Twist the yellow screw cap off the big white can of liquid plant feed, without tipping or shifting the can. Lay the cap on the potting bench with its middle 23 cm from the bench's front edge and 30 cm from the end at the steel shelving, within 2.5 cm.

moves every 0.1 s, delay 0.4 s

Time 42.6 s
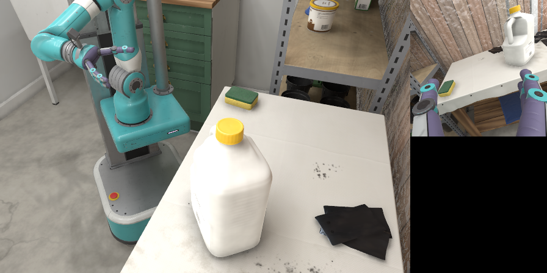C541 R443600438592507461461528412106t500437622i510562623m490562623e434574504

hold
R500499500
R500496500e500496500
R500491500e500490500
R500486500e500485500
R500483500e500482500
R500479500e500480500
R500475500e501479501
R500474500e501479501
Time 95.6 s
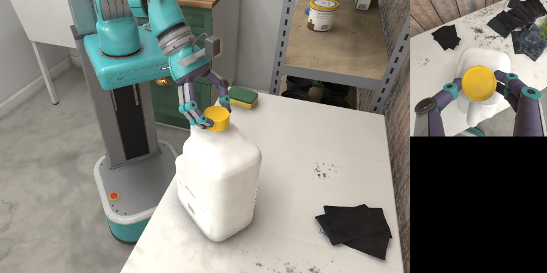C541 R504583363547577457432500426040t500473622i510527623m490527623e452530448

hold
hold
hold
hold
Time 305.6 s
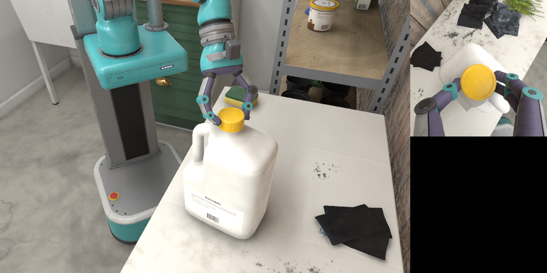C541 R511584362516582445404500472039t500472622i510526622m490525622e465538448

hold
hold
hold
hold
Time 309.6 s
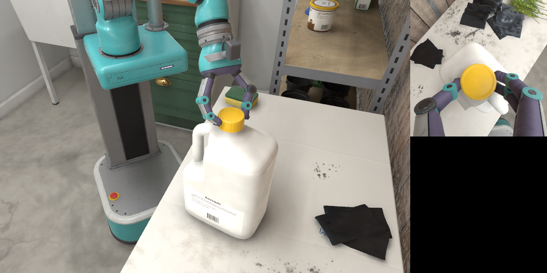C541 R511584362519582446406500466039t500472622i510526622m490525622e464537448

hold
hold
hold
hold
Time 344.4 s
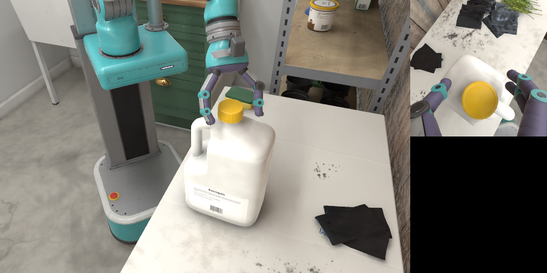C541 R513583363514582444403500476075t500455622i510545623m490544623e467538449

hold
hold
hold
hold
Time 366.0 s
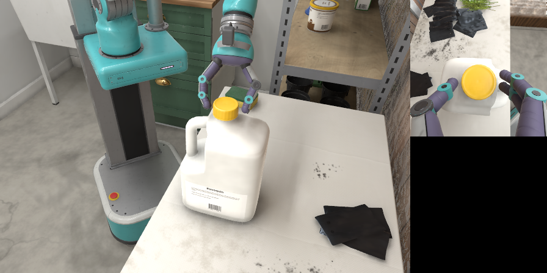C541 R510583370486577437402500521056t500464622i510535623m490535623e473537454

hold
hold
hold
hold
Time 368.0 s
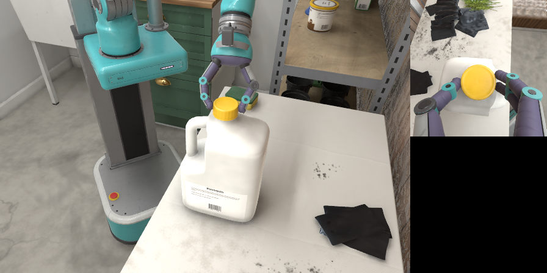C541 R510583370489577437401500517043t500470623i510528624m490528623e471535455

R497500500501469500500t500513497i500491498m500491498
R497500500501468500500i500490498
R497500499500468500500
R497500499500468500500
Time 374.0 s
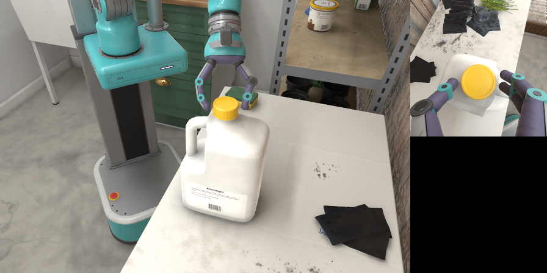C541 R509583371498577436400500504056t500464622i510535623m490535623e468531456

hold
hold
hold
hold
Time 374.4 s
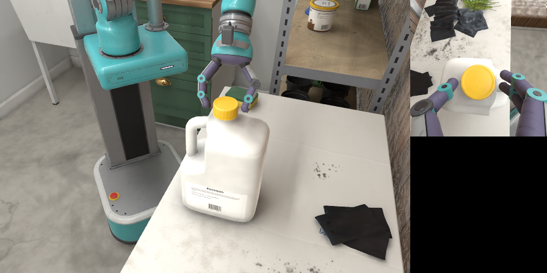C541 R510583370487577437402500519056t500464622i510535623m490535623e472536454

hold
hold
hold
hold
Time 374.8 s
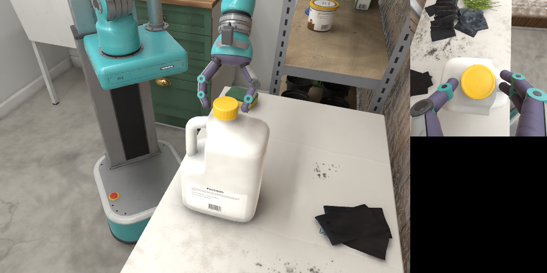C541 R510583371488577437402500519056t500464622i510535623m490535623e472536455

hold
hold
hold
hold
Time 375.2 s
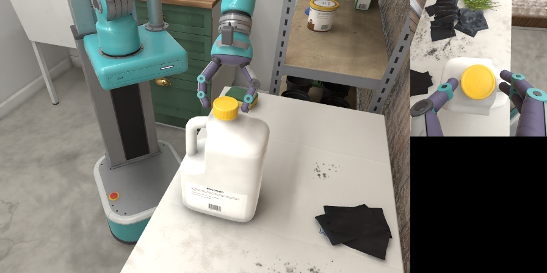C541 R510583371488577437402500519056t500464622i510535623m490535623e472536455

hold
hold
hold
hold
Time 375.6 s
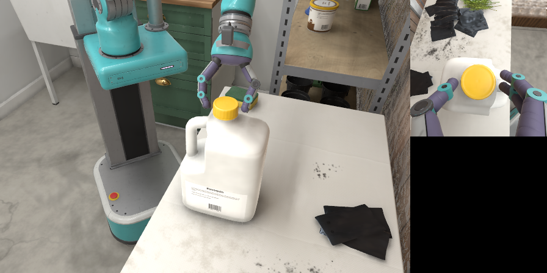C541 R510583371488577437402500519056t500464622i510535623m490535623e472536455

hold
hold
hold
hold
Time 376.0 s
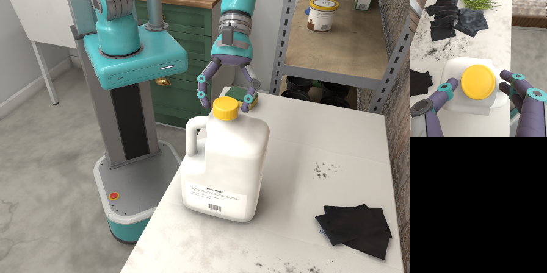C541 R510583371488577437402500519056t500464622i510535623m490535623e472536455

hold
hold
hold
hold
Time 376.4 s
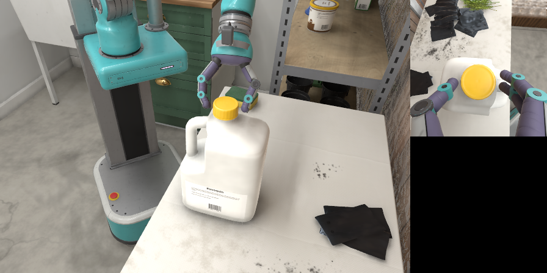C541 R510583371488577437402500519056t500464622i510535623m490535623e472536455

Rt500501500i500499500m500499500
Rt500505500i500495500m500495500
hold
R500501500500499500500t500505500i500495500m500495500
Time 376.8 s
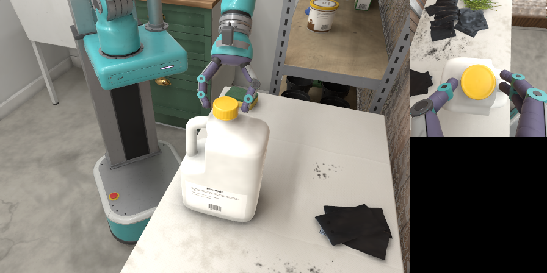C541 R510583371488577437402500519056t500464622i510535623m490535623e472536455

Rt500505500i500495500m500495500
R500500499500498500500t500505500i500495500m500495500
R499499500500495500500t500501500i500495500m500495500
R499499500500491500500t500501500i500499500m500499500
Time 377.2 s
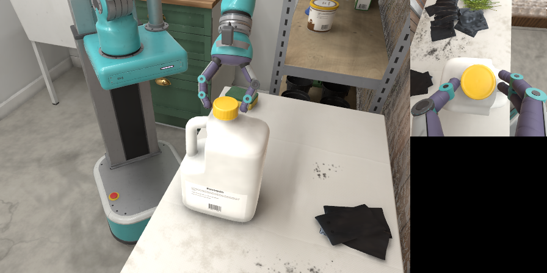C541 R510583371488577437402500519050t500468622i510532623m490532623e472536455

R498500500500486500500t500506499i500496500m500497500
R498500500500479500500t500512497i500494499m500494499
R498500500500473500500t500514497i500492499m500491499
R497500500500470500500t500512497i500492498
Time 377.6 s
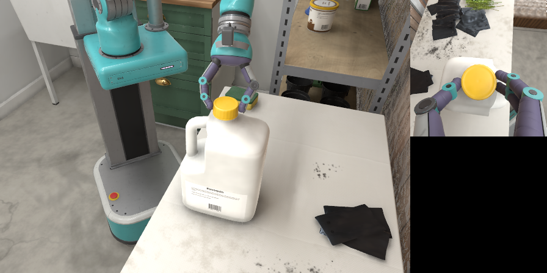C541 R510583371490577437401500515043t500470623i510529623m490528623e471535455

R497500500500469500500t500512497i500491498m500490498
R497500499500469500500
R497500499501469500500
R497500498501469500500
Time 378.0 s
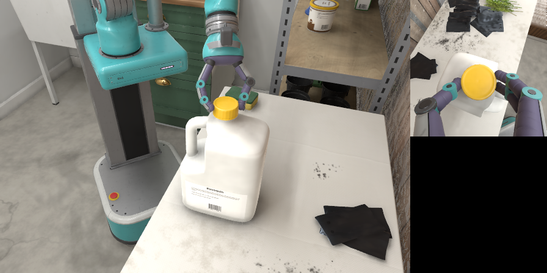C541 R509583370508577436401500487041t500472622i510528623m490528623e464528457

R497500498500468499500
R498499498500468499500
R499499498500469499500
R499499499500472499500
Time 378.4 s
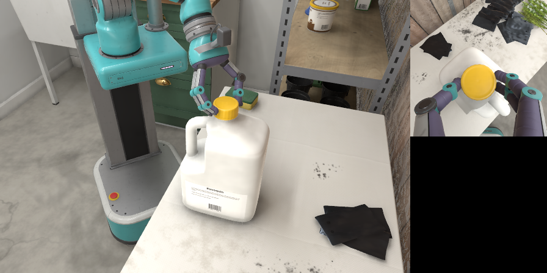C541 R509583370534577446415499447041t500472622i510527623m490527623e457524456

R499499499500476499500
R499500499500482500500
R499500499500488500500
R499499500500494500500
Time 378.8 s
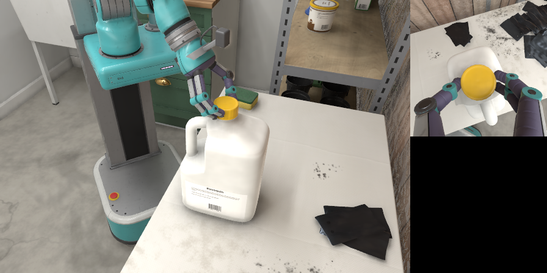C541 R509583370554577465446500416041t500471622i510527623m490527623e452528449

hold
hold
hold
hold
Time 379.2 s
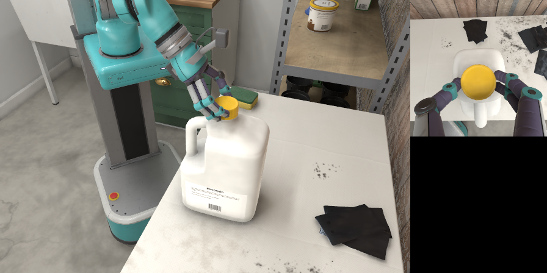C541 R508583370561577481470500405041t500471622i510527623m490527623e451535442

hold
hold
hold
hold
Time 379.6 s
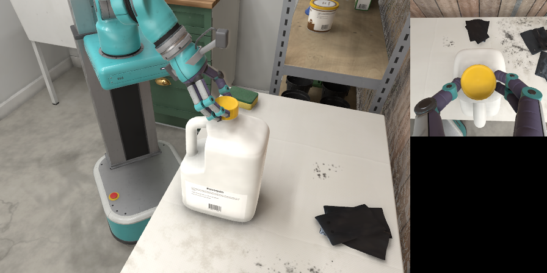C541 R508583370562577482472500404041t500472622i510527623m490527623e451536442

hold
hold
hold
hold
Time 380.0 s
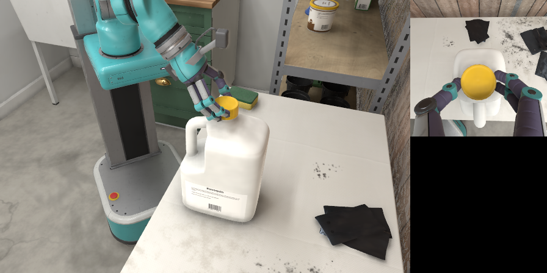C541 R508583370562577482472500404041t500472622i510527623m490527623e451536442

R500500500t500509498i500494499m500494499
Rt500503500i500498500m500498500
Rt500499500i500501500m500501500
Rt500498500i500502500m500502500
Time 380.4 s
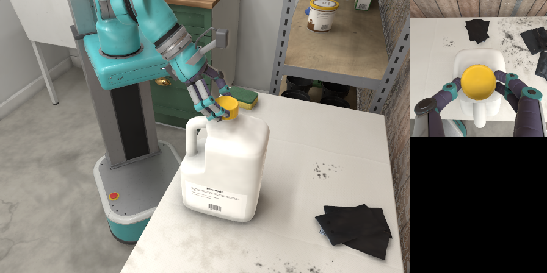C541 R508583370562577482472500404041t500472622i510527623m490527623e451536442

Rt500497500i500503500m500503500
Rt500496500i500505500m500505500
Rt500494500i500506500m500506500
Rt500496500
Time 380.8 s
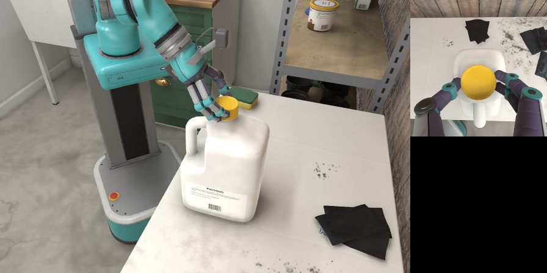C541 R508583370562577482472500404043t500470622i510528623m490528623e451536442

hold
hold
hold
R500500500500501500500
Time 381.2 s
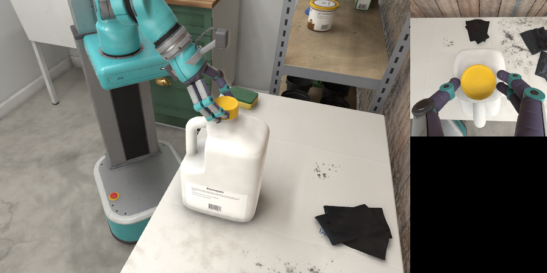C541 R508583370562577482472500404053t500465622i510533623m490533623e451536442

R500500500500503500500
R500499501500508500500
R500499502500516500500
R501500503500529500500
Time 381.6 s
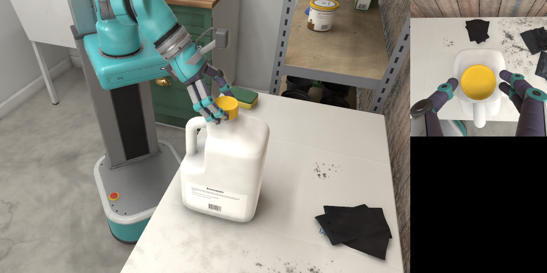C541 R508583370562577482472500404056t500464622i510535623m490535623e451536442

R501501503500539501500
R502500503500542501500
R503499502500540500500
R504499502500539500500
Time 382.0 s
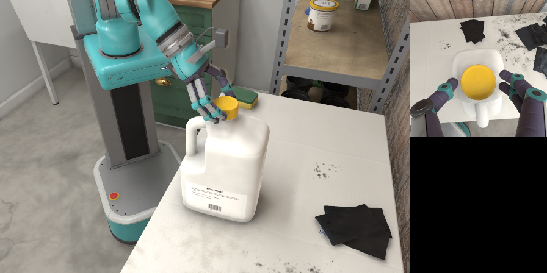C541 R508583370559577474460500408056t500464622i510535623m490535623e451532445

R504500501500540500500
R503499500499539500500
R502499499499536500500
R501500499499530500500
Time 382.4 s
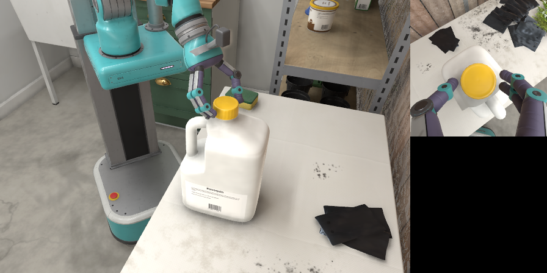C541 R509583370536577448418500443056t500464622i510535623m490535623e456524455

R501500499499521500500
R501500500500512500500
R500500500500505500500
hold
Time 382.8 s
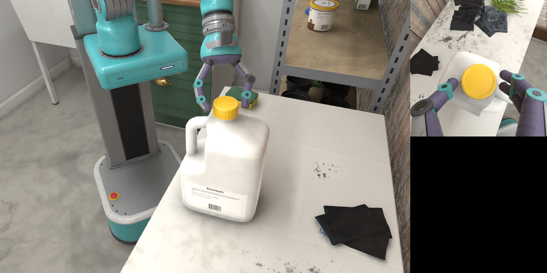C541 R509583371502577436400500498056t500464622i510535623m490535623e468531456

hold
hold
hold
hold
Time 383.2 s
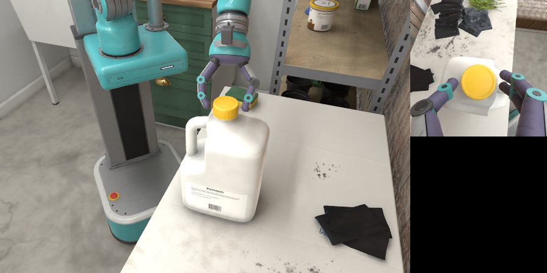C541 R509583370492577436401500513056t500464622i510535623m490535623e470534455

hold
hold
hold
hold
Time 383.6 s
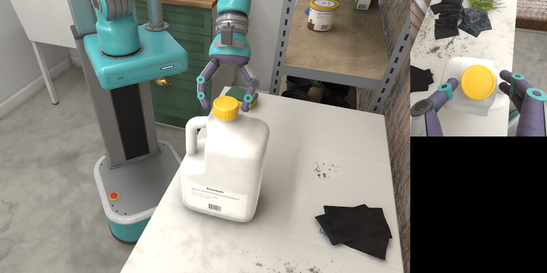C541 R509583370492577436401500513056t500464622i510535623m490535623e470534455

hold
hold
hold
hold
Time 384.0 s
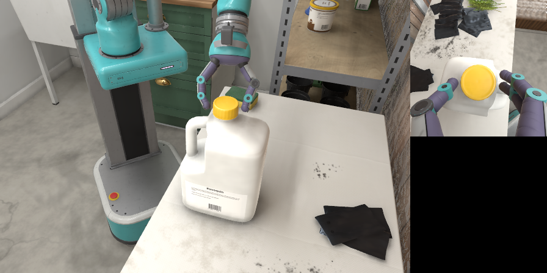C541 R509583370492577436401500513056t500464622i510535623m490535623e470534455

hold
hold
hold
hold
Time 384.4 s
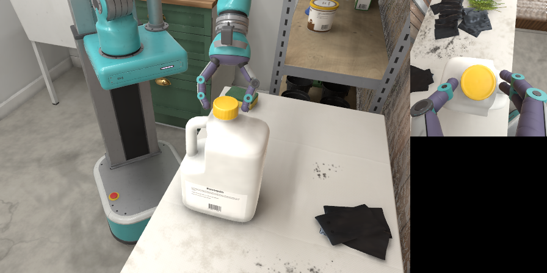C541 R509583370492577436401500513056t500464622i510535623m490535623e470534455

hold
hold
hold
hold
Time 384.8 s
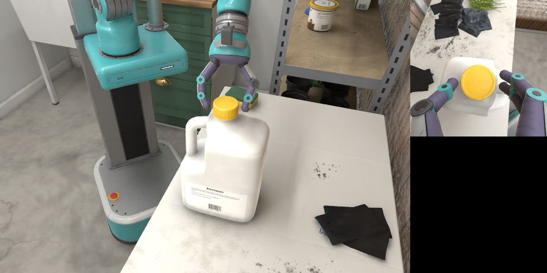C541 R509583370492577436401500513056t500464622i510535623m490535623e470534455

hold
hold
hold
hold
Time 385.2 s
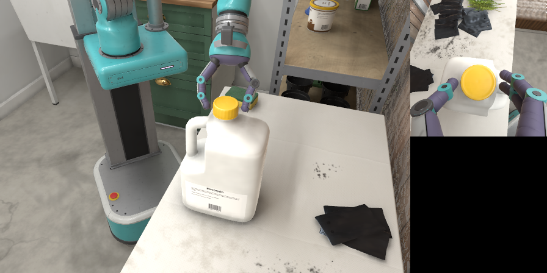C541 R509583370492577436401500513056t500464622i510535623m490535623e470534455

Rt500505500i500495500m500495500
hold
Rt500505500i500495500m500495500
R500500501500499500500t500505500i500495500m500495500
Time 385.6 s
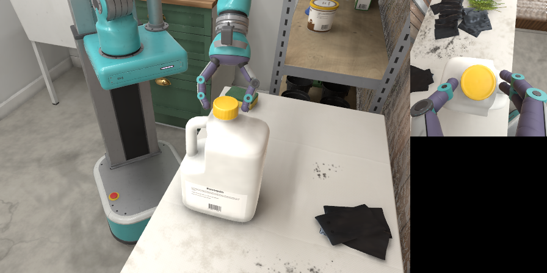C541 R509583370492577436401500513056t500464622i510535623m490535623e470534455

R500500501500497500500t500505500i500495500m500495500
R499500500500496500500t500505500i500495500m500495500
R499500500500492500500t500499500i500500499m500495500
R499500500500487500500t500505499i500497500m500498500
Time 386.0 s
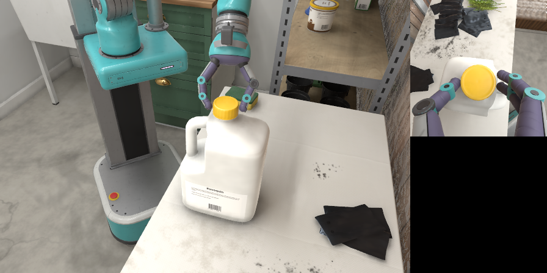C541 R509583370492577436401500513048t500468622i510531623m490531623e470534455

R498499500500480500500t500510498i500494499m500495499
R498500499500475500500t500514497i500490499m500492499
R498500499501472500500i500491498m500492498
R497500499501471500500t500513497i500490498m500490498
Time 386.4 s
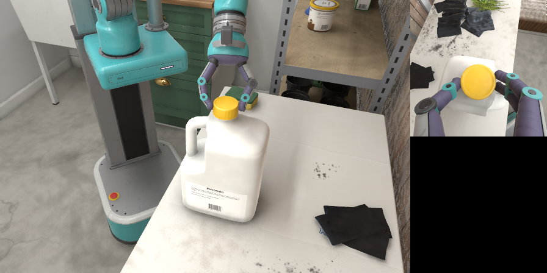C541 R509583371496577436400500507043t500470623i510528623m490528623e469531456

R497500499500472500500
R497500499500472500500
R498500498500471500500
R498500498500471500500
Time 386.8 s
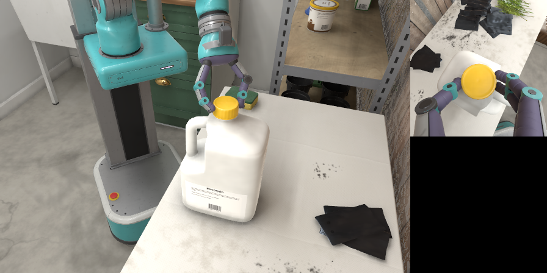C541 R509583371517577438403500474041t500472622i510528623m490528623e461525457

R498500498500471500500
R499500498500472499500
R499499498500474499500
R499499499500478500500
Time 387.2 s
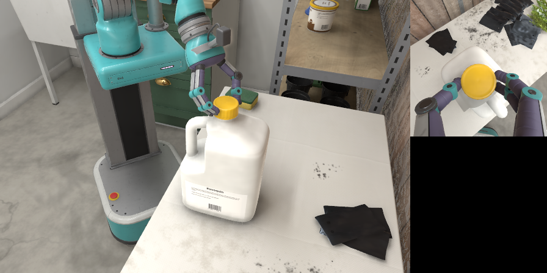C541 R509583370542577452425500434041t500472622i510527623m490527623e454525454

R500500499500484500500
R500500500501489500500
R500499500501494500500
R499498500
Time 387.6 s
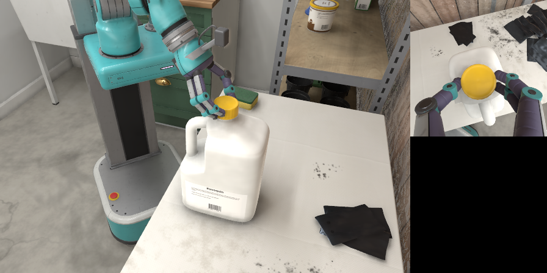C541 R508582370556577468451500413041t500472622i510527623m490527623e452529448

hold
hold
hold
R500499500
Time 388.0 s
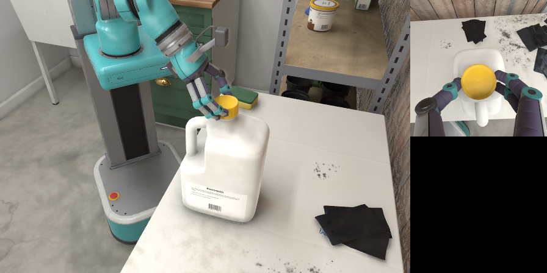C541 R508582370560577479466500406041t500472622i510527623m490527623e451534444

hold
hold
hold
hold
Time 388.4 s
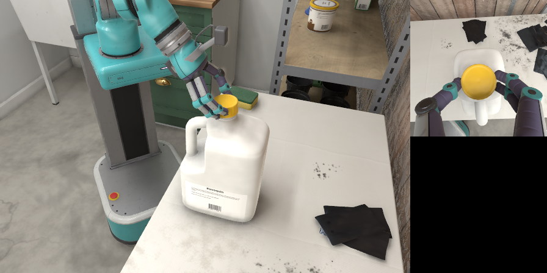C541 R508582370560577479467500406041t500472622i510527623m490527623e451534444

hold
hold
hold
hold
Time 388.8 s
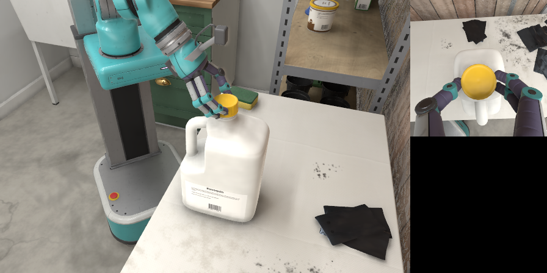C541 R508581370560577479467500406041t500472622i510527623m490527623e451534444

R500500500
hold
hold
hold
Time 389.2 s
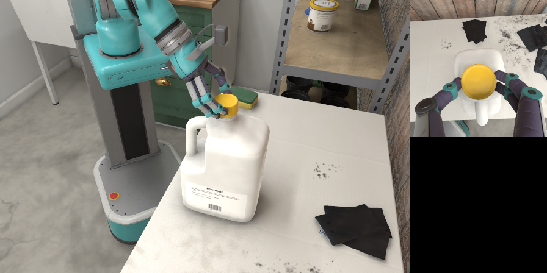C541 R508581370560577479467500406041t500472622i510527623m490527623e451534444

hold
hold
hold
hold
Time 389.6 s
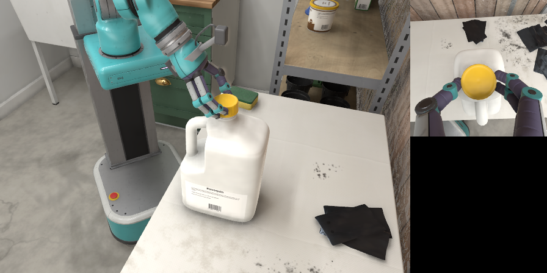C541 R508581370560577479467500406041t500472622i510527623m490527623e451534444

hold
hold
hold
hold
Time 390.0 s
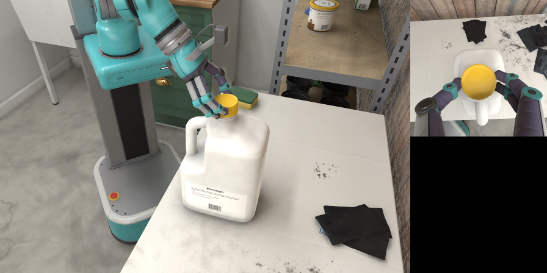C541 R508581370560577479467500406041t500472622i510527623m490527623e451534444

hold
hold
hold
hold
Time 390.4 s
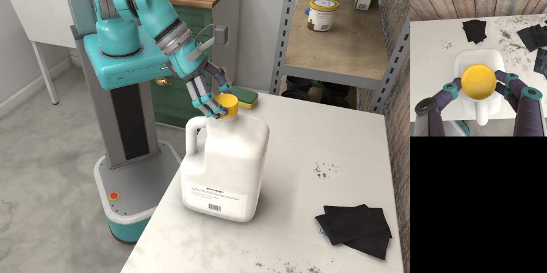C541 R508581370560577479467500406041t500472622i510527623m490527623e451534444

hold
hold
hold
hold
